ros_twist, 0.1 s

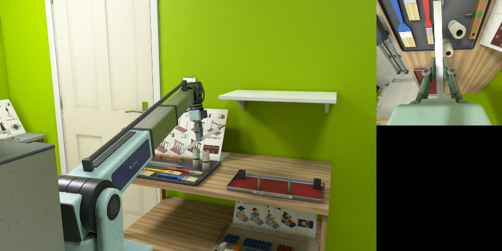R 941 71 980, 1 -11 -99, 100 1 1, 15. Base. Camera -466 -503 1337, 89 40 -19, 41 -91 -2

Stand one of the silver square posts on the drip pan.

twist: {linear: {x: -0.052, y: -0.232, z: 0.043}, angular: {x: -0.44, y: 0.04, z: 0.00}}
gripper: {position: 0.000}
cmd_vel: {linear: {x: 0.000, y: 0.000}, angular: {z: 0.00}}
